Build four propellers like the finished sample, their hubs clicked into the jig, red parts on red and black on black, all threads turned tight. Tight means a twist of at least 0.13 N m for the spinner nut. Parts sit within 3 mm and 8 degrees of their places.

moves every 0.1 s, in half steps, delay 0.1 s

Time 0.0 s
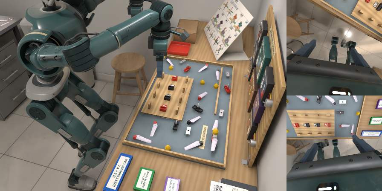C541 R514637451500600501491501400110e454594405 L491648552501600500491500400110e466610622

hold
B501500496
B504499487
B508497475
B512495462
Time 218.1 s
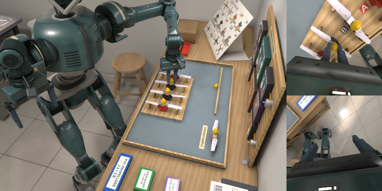C541 R416637388500600500435500424110e347608376 L531690495501600500400501495020e528625570

L500502500500618502500
L500502500500618502500
L500502500500618500500
L500502500500620500500
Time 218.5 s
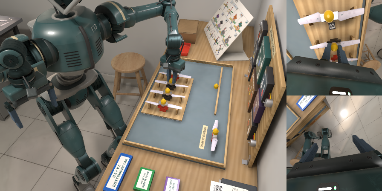C541 R416637388500600500435500424110e347608376 L531690495500600500430500571020e528625570

L500502500500620502500
L500502500500618502500
L500502500500618500500e504494500
L500502500500608500500
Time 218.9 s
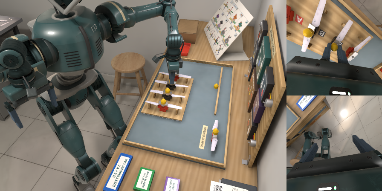C541 R416637388500600500435500424110e347608376 L531690495500600500507500600020e528625570

L500502500500590500500
L500502500500560500500
L500502500500530500500
hold
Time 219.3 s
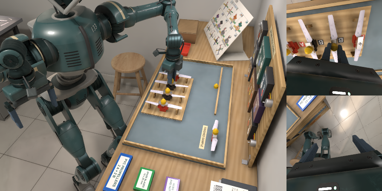C541 R416637388500600500435500424110e347608376 L531690495500600500564500577020e528624570

hold
L500502500500502500510
hold
hold
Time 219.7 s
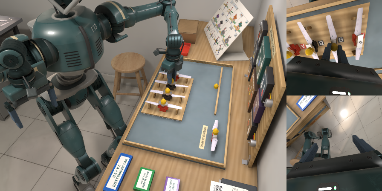C541 R416637388500600500435500424110e347608376 L531690495500600500567500574022e528624570

hold
L500496498
L500482500
L504464500500498500500
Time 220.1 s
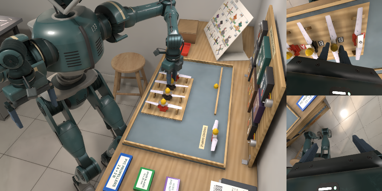C541 R416637388500600500435500424110e347608376 L531690495500600500568500574030e528624570

L516456501500486500500
L530458504500468500500
L542474505500440500500
L551490506502414500500
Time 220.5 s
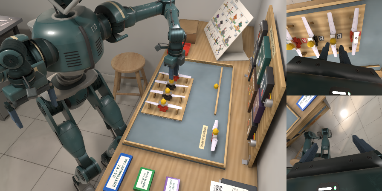C541 R416637388500600500435500424110e347608376 L534682495500600500559500581030e527623571

L556500504502398500500
L557504506500394500500
L557506506500392498500
L557506506502392498500
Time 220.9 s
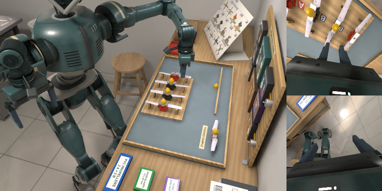C541 R416637388500600500435500424110e347608376 L546681496499600500495500600030e528623570

L556508504502392500500
L557510506500394500500e509498489
L557510506500394498500e509498489
L555510506502392498500e511500485
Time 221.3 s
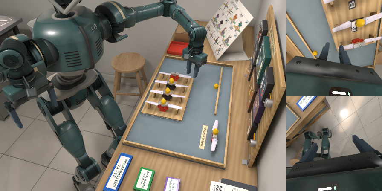C541 R416637388500600500435500424110e347608376 L558682498499600500426499568030e530624568

L555512506502392500500e511504483
L557512506500392498500e511502483
L555514506500392498500e513500481
L554514504500392498500
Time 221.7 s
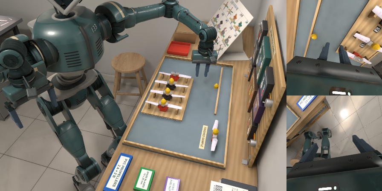C541 R416637388500600500435500424110e347608376 L569685499500600500400500497030e532624564

L554516504502394500500
L553518506502396500500
L550522504500406500500
L546524504500422498500
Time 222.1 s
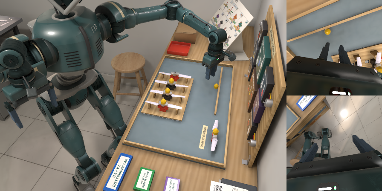C541 R416637388500600500435500424110e347608376 L581688500500600501431500428030e535625559

L532528504500450498500
L518528503500476498500
L508520501
hold
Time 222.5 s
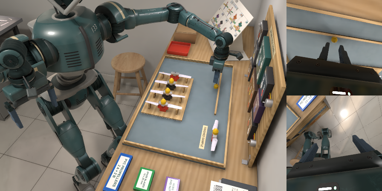C541 R416637388500600500435500424110e347608376 L588694501500600500464500407030e536627555

hold
hold
L500518500
L500538500500502500500
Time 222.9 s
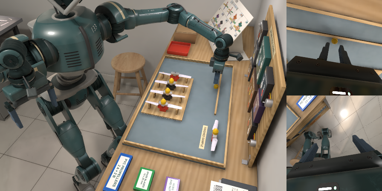C541 R416637388500600500435500424110e347608376 L588695501501600500464500407030e536628555

L500548500500502500500
L502542498
L500526500
hold
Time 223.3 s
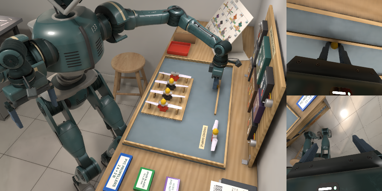C541 R416637388500600500435500424110e347608376 L588704500500600500463500407030e537630553

hold
hold
L500498500500500500470
hold
hold
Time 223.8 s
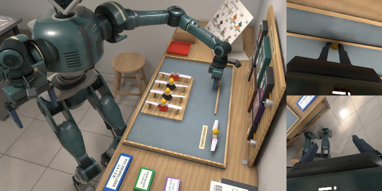C541 R416637388500600500435500424110e347608376 L588704501501600500463500407028e537630553

hold
hold
hold
L500480500
L494456500500494500500
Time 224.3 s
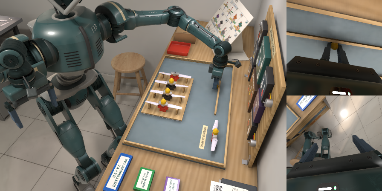C541 R416637388500600500435500424110e347608376 L588704501501600500463500407022e537630553

L472432506500462500500
L445424514500426500500
L419432520502402500500
L404448523502390502500
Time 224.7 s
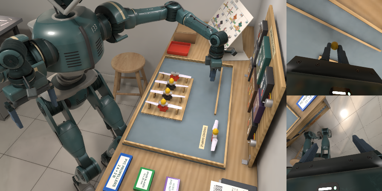C541 R416637388500600500435500424110e347608376 L581690502501600500498500400022e534627560

L396464526500386502500
L392472526500386502500
L390478527500384502500
L392484524500388502500
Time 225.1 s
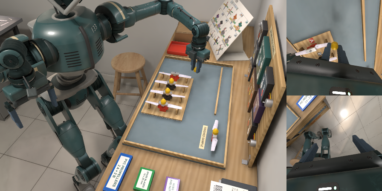C541 R416637388500600500435500424110e347608376 L559682508501600500571499430022e525623573

L398494524500402502500
L411504521500420502500e461496537
L443516512500452502500
L472524506500478500500
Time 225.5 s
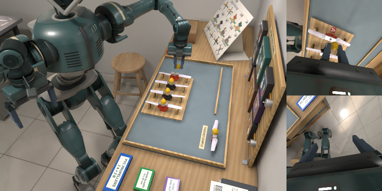C541 R416638388500600500435500424110e347609376 L540681512500600500599500487022e516620583

L490520501
hold
hold
hold
L500508502
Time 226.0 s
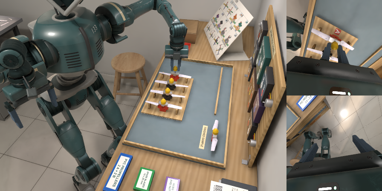C541 R416637388500600500435500424110e347609376 L537685512500600500600500492022e515620584

L498516504
L498518504
L500516500
L502514500
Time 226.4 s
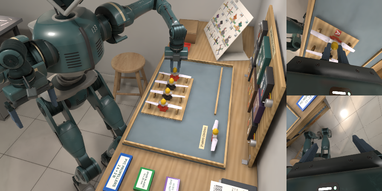C541 R416637388500600500435500424110e347609376 L537687513500600500600500492022e514620584

L500514500500508500500
L498508500500546500500
L496506500500588502500
L494506502500610502500
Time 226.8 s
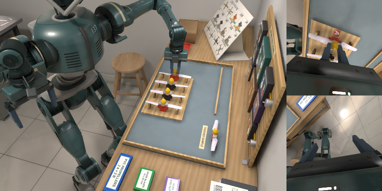C541 R416637388500600500435500424110e347609376 L537689513501600500596499471022e515620584

L494506502500614502500
L496506504500616502500
L496506504500616502500
Re500500498 L496506504500616500500e496504504
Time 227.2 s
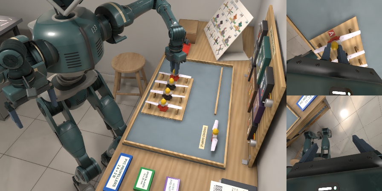C541 R416637388500600500435500424110e347609376 L537689514501600500554500416022e514620584

L498506504500616500500
L498506504500616502500
L500506504502616502500
L500506504500616502500
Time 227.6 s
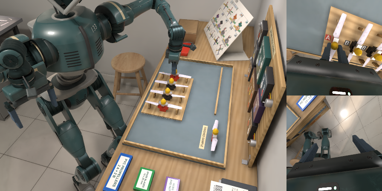C541 R416637388500600500435500424110e347609375 L536689515501600500465500406022e513620585

L502506504500616502500
L502506504500616500500
L502506502500616500500e502508500
L504506502500616502500
